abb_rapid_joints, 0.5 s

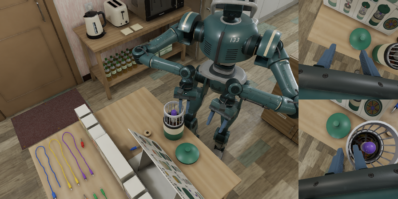R joints 77 31 -84 119 -123 85 68, 437 -44 1009, 40 14 -90, 33 -95 0, 23. L joints 64 41 -61 120 -126 94 55, 477 135 1043, 46 -9 -88, -21 -98 0, 56. Torso joints 458. Base. Camera 1155 267 1944, -55 -40 -73, -53 84 -6
T_ROB_R: MoveAbsJ [77.2,31.0,-83.6,119.3,-123.0,85.5,68.1], vmax, fine, tool0;
T_ROB_R: g_MoveTo 23.0;
T_ROB_L: MoveAbsJ [64.0,41.1,-61.1,120.0,-126.0,93.9,55.1], vmax, fine, tool0;
T_ROB_L: g_MoveTo 56.1;
Set_torso [457.7];
Set_base [0.0,0.0,0.0];

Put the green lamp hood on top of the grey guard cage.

T_ROB_R: MoveAbsJ [81.0,33.0,-81.4,119.8,-118.0,87.1,67.3], vmax, fine, tool0;
T_ROB_R: g_MoveTo 28.5;
T_ROB_L: MoveAbsJ [61.6,37.9,-64.3,115.9,-130.2,89.8,53.5], vmax, fine, tool0;
